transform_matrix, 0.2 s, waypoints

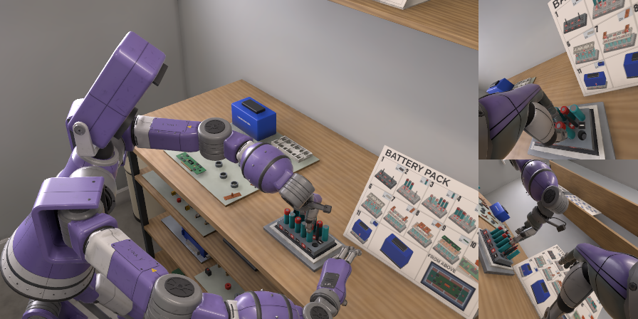R 657 -246 151, 56 48 -68, 21 71 68, 96, tips 15 -12 123, 21 106 124, 4 106 125, -13 107 122. L 623 3 98, -1 -1 -100, -47 -88 1, 6, tips 15 -32 125, 15 -60 126, 6 -45 64, -10 -42 57. Base. Camera 367 -1087 1105, 4 82 -57, 100 -8 -3
right matrix: -0.801 0.210 0.561 0.657 0.521 0.706 0.480 -0.246 -0.295 0.676 -0.675 0.151; gripper: 0.096; thumb: 0.015 -0.012 0.123; index: 0.021 0.106 0.124; middle: 0.004 0.106 0.125; ring: -0.013 0.107 0.122
left matrix: 0.885 -0.466 -0.007 0.623 -0.466 -0.885 -0.007 0.003 -0.003 0.009 -1.000 0.098; gripper: 0.006; thumb: 0.015 -0.032 0.125; index: 0.015 -0.060 0.126; middle: 0.006 -0.045 0.064; ring: -0.010 -0.042 0.057
base: 0.000 0.000 0.000

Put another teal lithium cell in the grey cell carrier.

right matrix: -0.801 0.210 0.561 0.657 0.521 0.706 0.480 -0.246 -0.295 0.677 -0.675 0.151
left matrix: 0.885 -0.466 -0.007 0.623 -0.466 -0.885 -0.007 0.003 -0.003 0.010 -1.000 0.089; gripper: 0.000; thumb: 0.016 -0.041 0.122; index: 0.017 -0.052 0.123; ring: -0.010 -0.042 0.058
